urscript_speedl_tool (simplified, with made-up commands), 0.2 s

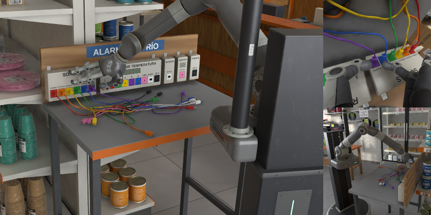R -258 610 1796, -60 76 24, -74 -41 -53, 23, tips 0 -24 157, 30 124 158, 0 22 160, -30 121 161. Camera 687, 2 36 93, 100 -4 0

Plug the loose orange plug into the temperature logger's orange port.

speedl(in_tool([0.057, 0.029, -0.103, 0.23, -0.13, 0.26]), a=5)
rq_move(217)
set_thumb([0.000, 0.000, 0.000])
set_index([0.000, 0.000, 0.000])
set_middle([0.000, 0.000, 0.000])
set_ring([0.000, 0.009, -0.010])
